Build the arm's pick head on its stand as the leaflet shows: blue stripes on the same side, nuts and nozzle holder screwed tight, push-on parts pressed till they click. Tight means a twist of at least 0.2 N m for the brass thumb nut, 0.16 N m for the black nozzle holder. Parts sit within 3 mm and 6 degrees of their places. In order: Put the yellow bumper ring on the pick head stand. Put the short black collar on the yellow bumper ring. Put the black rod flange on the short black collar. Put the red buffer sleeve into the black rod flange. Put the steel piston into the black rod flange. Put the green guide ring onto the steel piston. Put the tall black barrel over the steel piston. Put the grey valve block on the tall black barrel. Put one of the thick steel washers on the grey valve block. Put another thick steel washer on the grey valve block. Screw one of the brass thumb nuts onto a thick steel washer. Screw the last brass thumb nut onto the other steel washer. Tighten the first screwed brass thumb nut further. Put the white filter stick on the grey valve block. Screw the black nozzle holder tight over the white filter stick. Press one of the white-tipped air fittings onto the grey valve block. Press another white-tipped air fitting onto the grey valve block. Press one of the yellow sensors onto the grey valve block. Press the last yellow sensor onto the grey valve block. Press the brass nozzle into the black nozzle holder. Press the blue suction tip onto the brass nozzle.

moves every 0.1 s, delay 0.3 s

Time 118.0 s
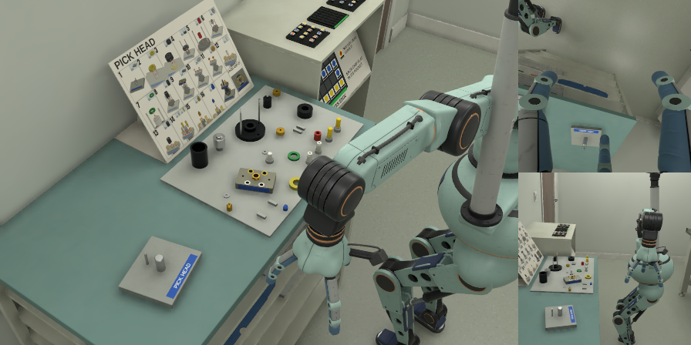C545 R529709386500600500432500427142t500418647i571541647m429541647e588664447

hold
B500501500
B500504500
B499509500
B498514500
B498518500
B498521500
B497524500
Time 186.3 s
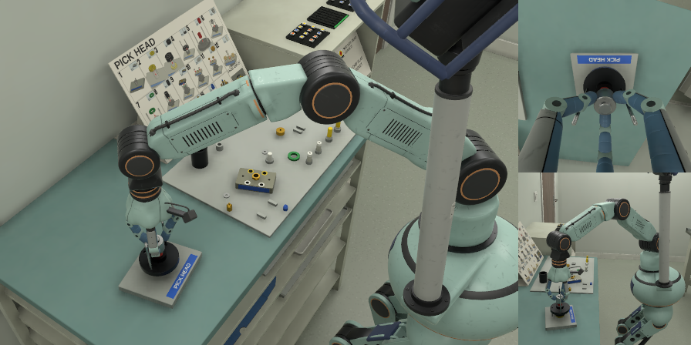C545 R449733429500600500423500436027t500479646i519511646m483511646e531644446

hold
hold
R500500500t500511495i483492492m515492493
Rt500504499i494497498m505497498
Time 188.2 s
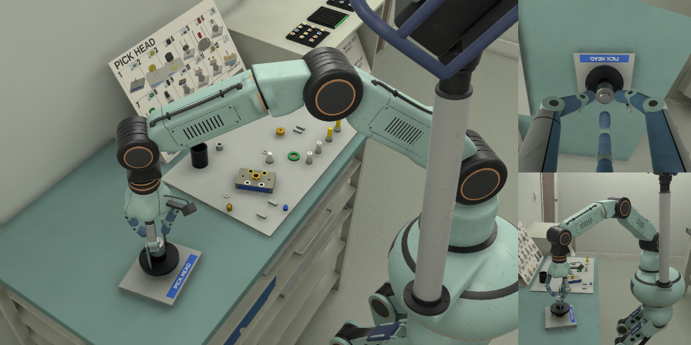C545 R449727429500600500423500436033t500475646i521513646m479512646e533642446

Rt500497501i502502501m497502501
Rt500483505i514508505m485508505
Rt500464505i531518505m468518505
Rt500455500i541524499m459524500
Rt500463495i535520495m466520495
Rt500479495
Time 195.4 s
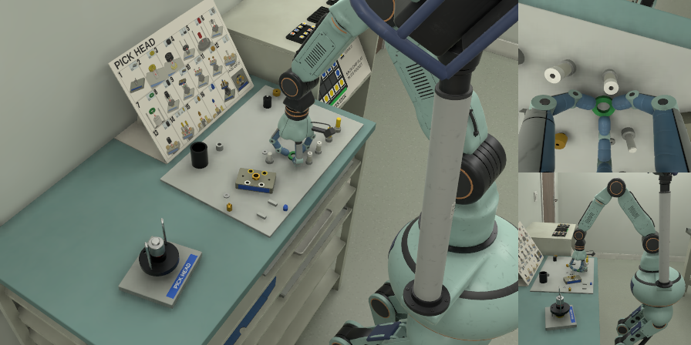C545 R526758524500600500423500436026t500478632i518510632m482510632e565623491

R474479469
R469483463
R467485461
R467485460
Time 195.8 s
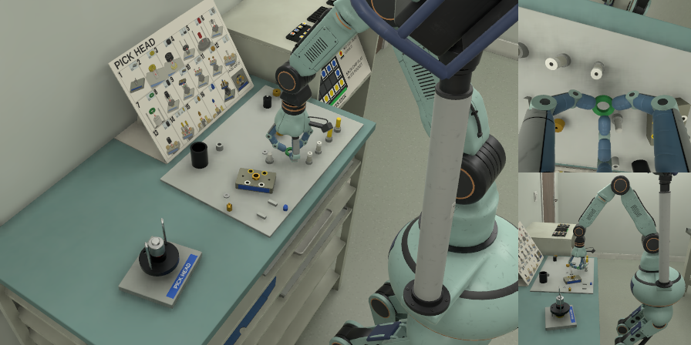C545 R521749517500600501423501436026t500478632i517510632m482510632e567619484

R467485461
R468486461
R468486461
R467486461
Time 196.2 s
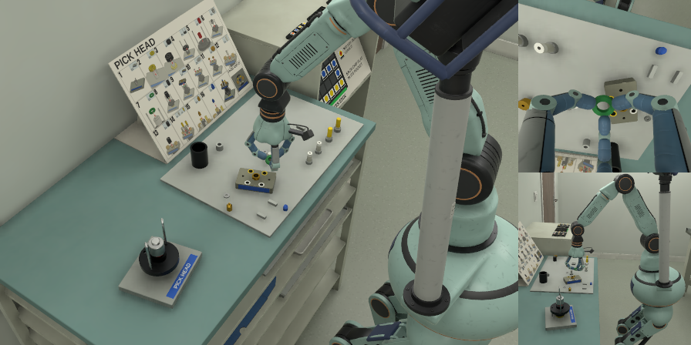C545 R507742500501600501423501436026t500478632i518510632m482510632e564618476

R467486461
R467485461
R468485461
R468486461
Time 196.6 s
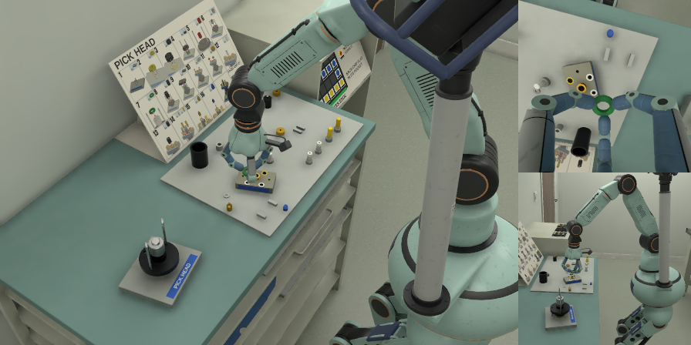C545 R494737485501600501423501436026t500478632i518510632m482510632e561618471

R467485461
R468485462
R468486462t500505497i496495497m505496497
R467486461
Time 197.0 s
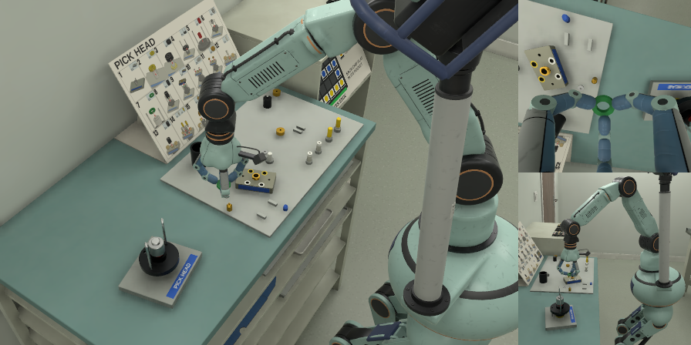C545 R480730467500600501423501436026t500478632i518510632m482510632e554621465

R467486461
R467486461
R468492462
R471500466
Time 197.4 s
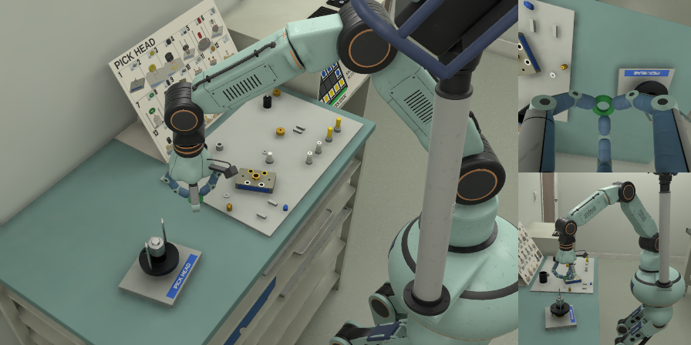C545 R464723448501600501423501436026t500477632i518509632m482510632e544629455

R478513474
R487524484
R494523493
R498516498
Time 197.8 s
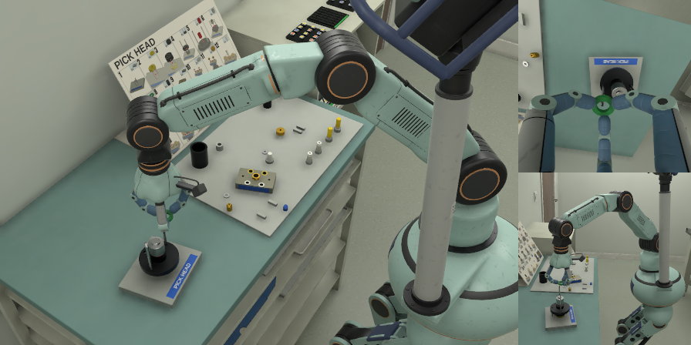C545 R451721432501600501423501436026t500477632i518509632m482510632e534640447

R500510500
R500506500
R500503500m504495497
hold
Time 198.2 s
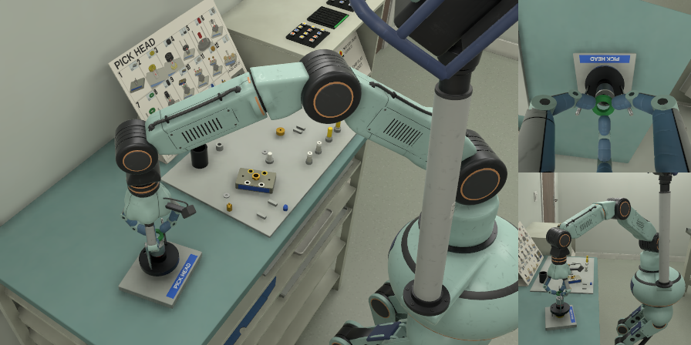C545 R449730429500600501423501436026t500477632i518509632m482510632e532644446

hold
hold
hold
hold
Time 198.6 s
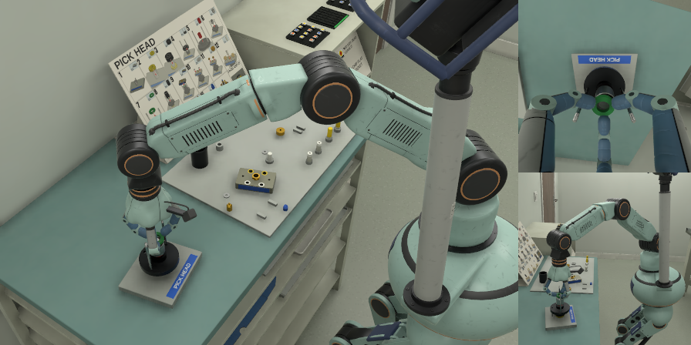C545 R449731429500600500423500436026t500477632i518509632m482509632e532644446

hold
R499500499
R498501498
R498502499
R499503500
R500503500
R500503500
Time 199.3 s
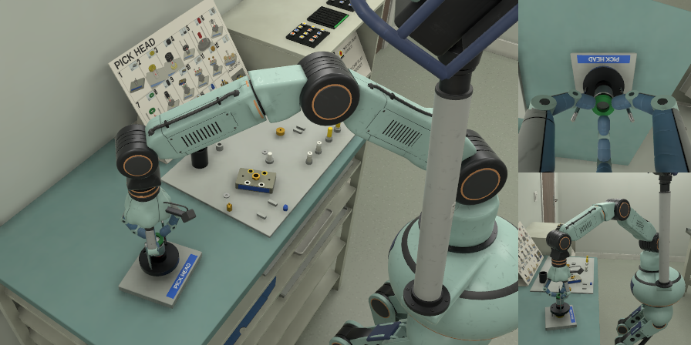C545 R449731429500600501423500436026t500477632i518509632m482509632e531645446

R500503500t500506496i496496498m504496498
hold
R500501500
hold
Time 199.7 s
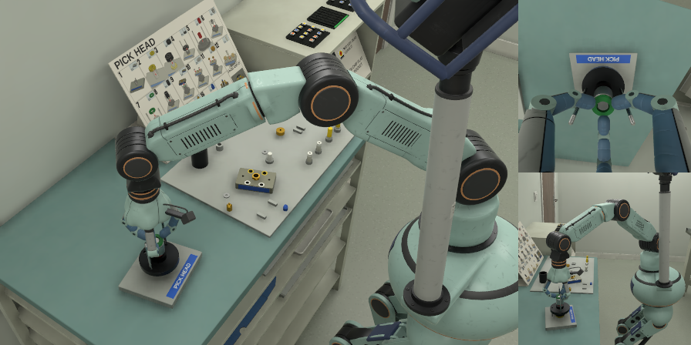C545 R449732429500600500423500436026t500477632i518509632m482509632e531645446

hold
Rt500503498i498498499m502498499
Rt500501500i499500500m501500500
Rt500498500i502501500m498501500
Rt500495500i504502500m496502500
Rt500494500i506504500m494504500
Rt500497500m496503500
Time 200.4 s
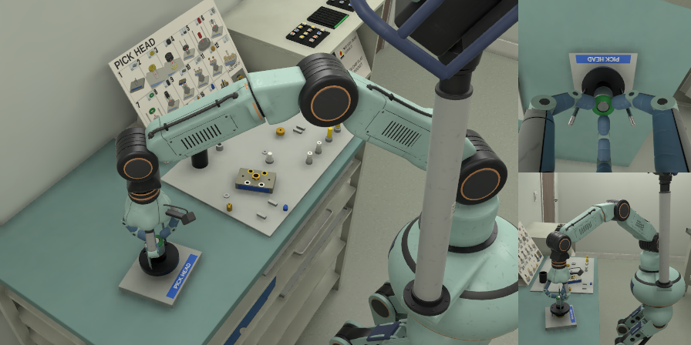C545 R449733429500600500423500436026t500477632i518509632m482509632e531645446

hold
Rm499501500
hold
hold
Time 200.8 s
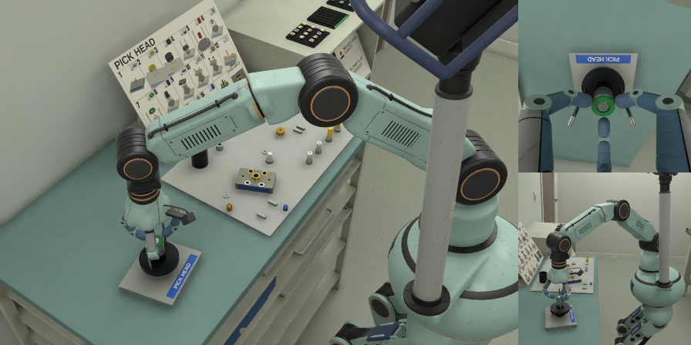C545 R449733429500600500423500436038t500472632i523512632m477512632e531645446

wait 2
R500492500t500493504i506504504m494504504
R500483501t500494503
R501472506t500495502
R503467514
R505473530i501501500
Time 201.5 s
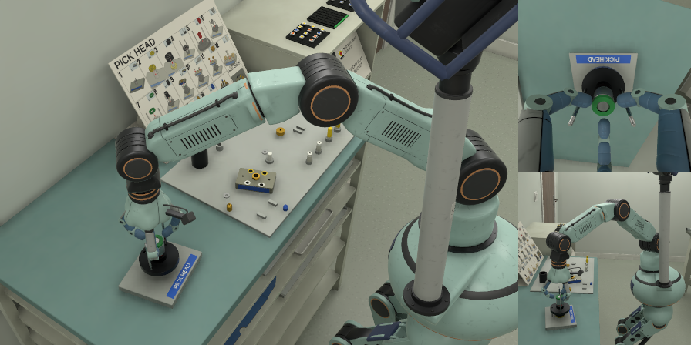C545 R448730429500600501423500436046t500469634i527515634m473515634e531644446

R508486544
R509499551
R509507552t500499501
R509511552
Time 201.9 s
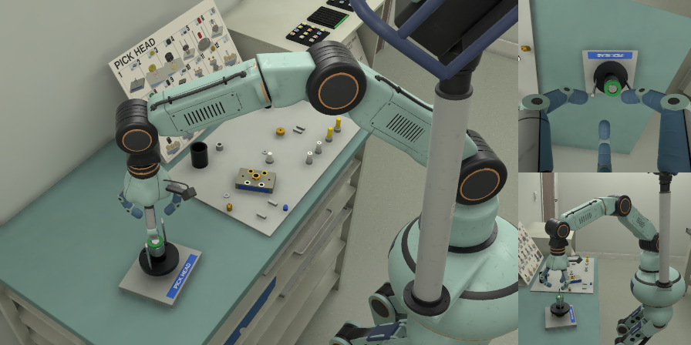C545 R450719436500600501423500436053t500466635i530517636m470517636e534640449

R509511552
R510511553
R510511552
R509510551
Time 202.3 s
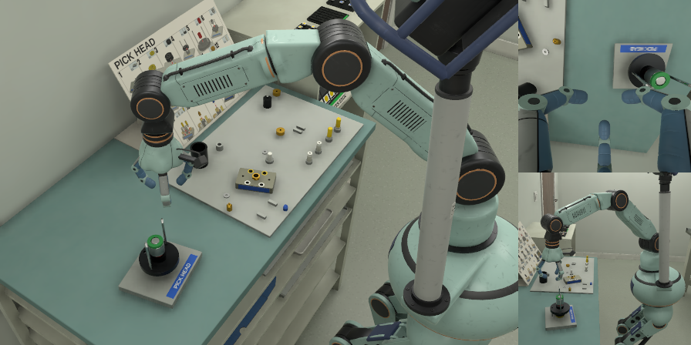C545 R454722461500600500423500436054t500465636i530517636m470517636e538635462

R509511551
R509511553
R509510551
R509511552
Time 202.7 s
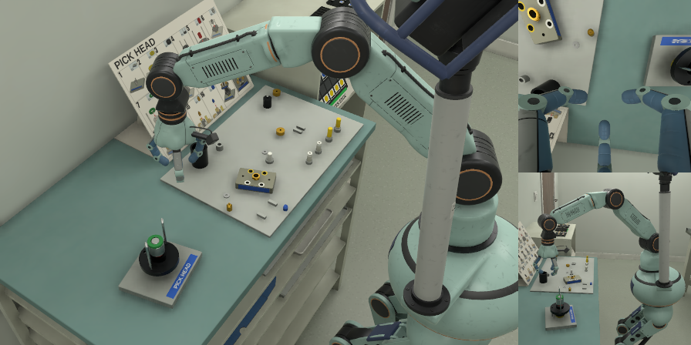C545 R457726481500600500423500436054t500465636i530518636m470517636e540636470

R508513549
R507517540
R505522528
R502520515
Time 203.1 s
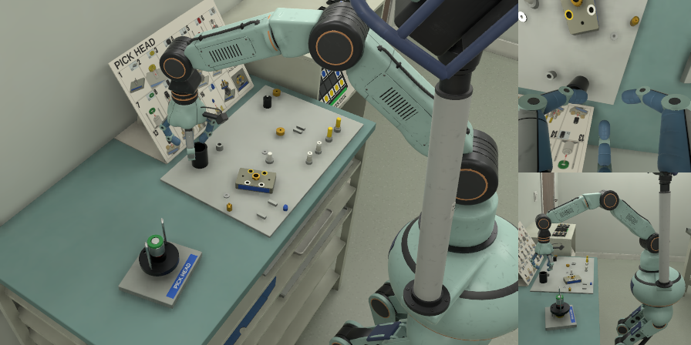C545 R461731504500600500423500436054t500465636i530518636m470517636e540639480

R501517506
R501510501
R501506500
hold
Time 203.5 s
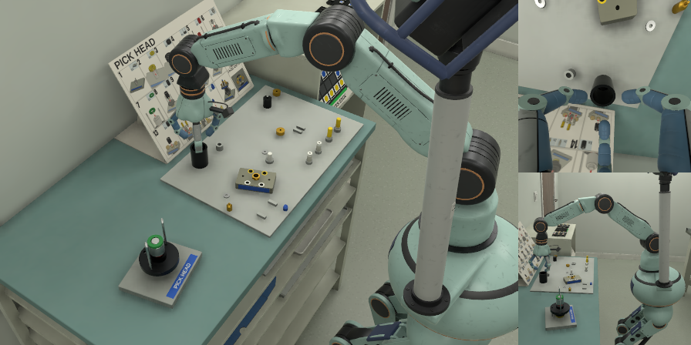C545 R463740517500600500423500436054t500465636i530518636m470517636e538645486

R500501499
hold
hold
hold
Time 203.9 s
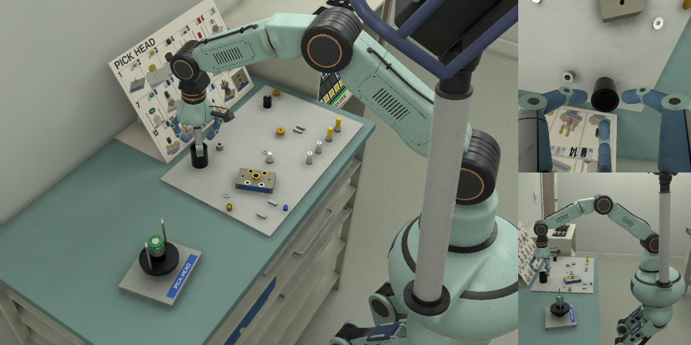C545 R463742517500600500423500436054t500465636i530518636m470517636e538645486

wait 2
R500507500
R500513501
R500514501
R499512500
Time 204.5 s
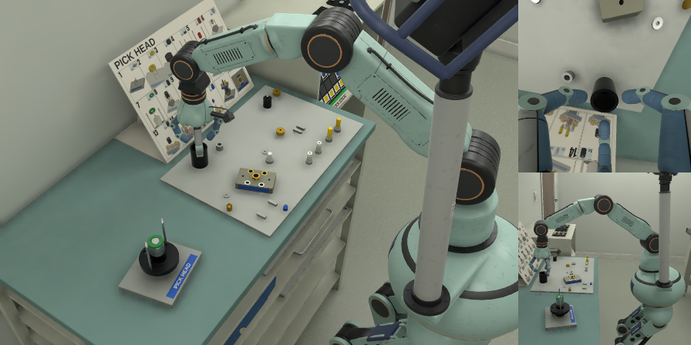C545 R463743517500600500423500436054t500465636i530518636m470517636e538645486

R500508499
R500505500
R500502500
R500501500
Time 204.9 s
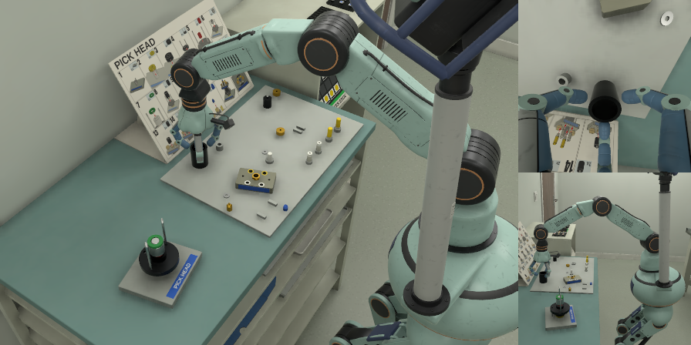C545 R463748517500600500423501436054t500465636i530518636m470517636e537647487

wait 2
Rt500506497i496497497m504498497
hold
Rt500504497i496498497
Ri497499499m503499499
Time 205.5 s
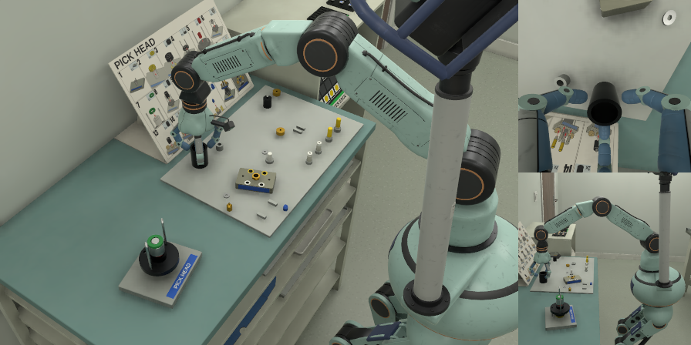C545 R463749517500600500423501436053t500465636i530517636m470517636e536648487

Ri495497499m505497499
Rt500501500
Rt500498501i499499499m501499499
Rt500503499i494497496m507497496
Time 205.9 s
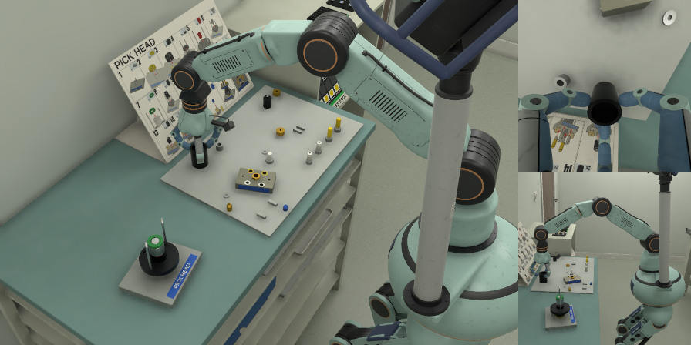C545 R463749517500600500423500436043t500470633i526515633m475515633e536648487

Rt500508496i487493492m513493492
Rt500512495i484491490m516491490
R500496499
R499489498i485492492
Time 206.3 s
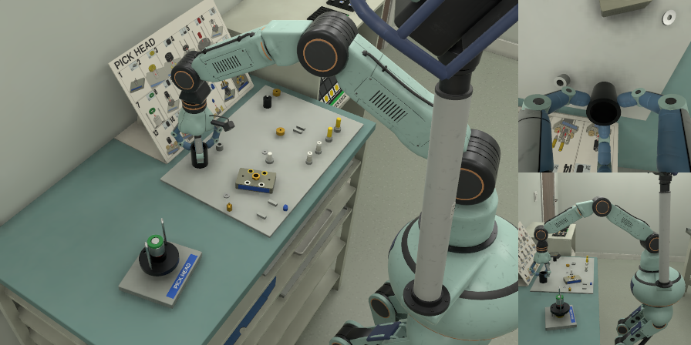C545 R463749517500600500423500436041t500469633i524513632m476513632e536648487

R498483489i486492492
R496479474
R494477462m516493491
R492477455
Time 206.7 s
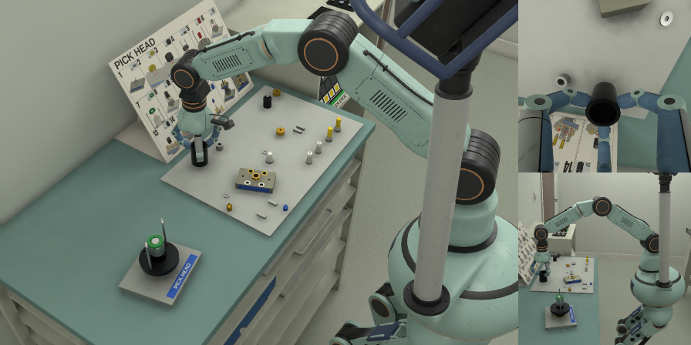C545 R463746516500600500423500436038t500471633i523513631m477512632e537646486

R492477453
R492477453499500500500
R492477452
R492476452
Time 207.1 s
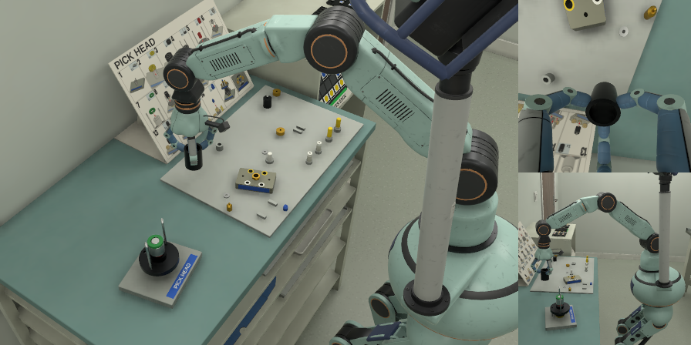C545 R460736499500600501423501436038t500471633i523513631m477512632e539639476

R492477453
R491477453
R491476452
R492477452
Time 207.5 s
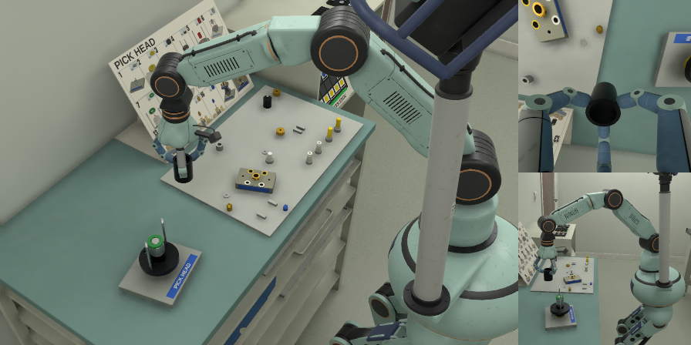C545 R457726478500600500423500436038t500471633i523513631m477512632e540635467

R492476451
R491476451
R491479453
R491484453
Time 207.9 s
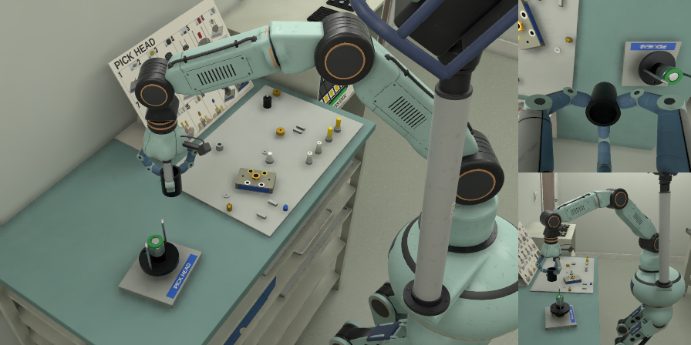C545 R453716457500600500423500436038t500471633i523513631m477512632e539634458

R493496459
R495513471
R497522482
R499520493
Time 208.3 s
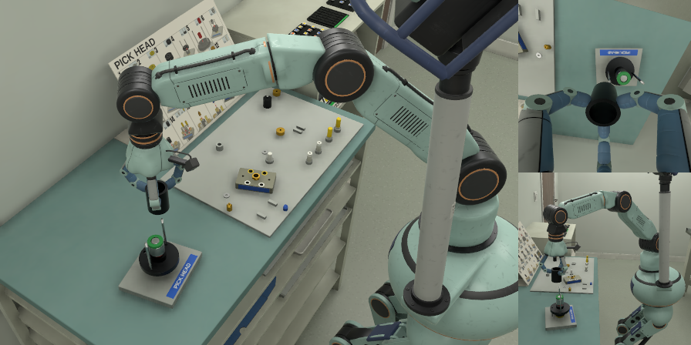C545 R450707436500600500423500436038t500471633i523513631m477512632e536638448

R500513498
R500508500
R499504500
hold
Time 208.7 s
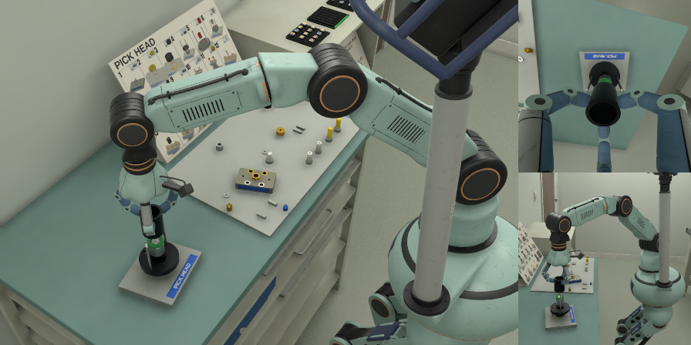C545 R449715429500600500423500436038t500471633i523513631m477512632e534641446

hold
hold
hold
hold
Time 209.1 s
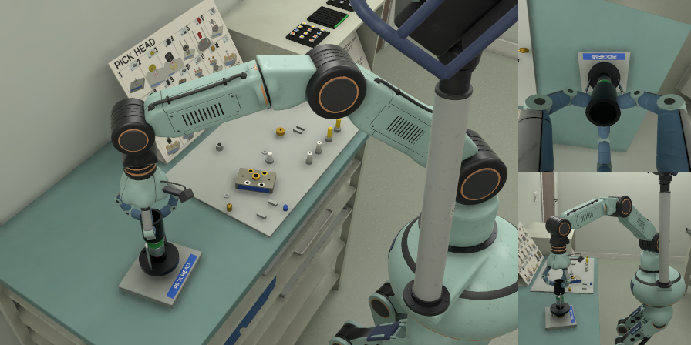C545 R449717429500600500423500436038t500471633i523513631m477512632e534641446

hold
Rt500510495i487491493m516494492
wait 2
R500503500501500499500
R500507499502500498500
R500508499
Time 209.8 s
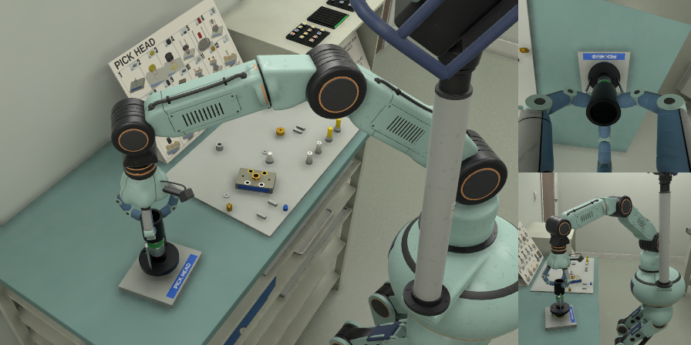C545 R449717429500600500423500436038t500471632i524513632m477513632e534641446

R500506499501500499500
R500504500501500499500
R500503500
R500503500
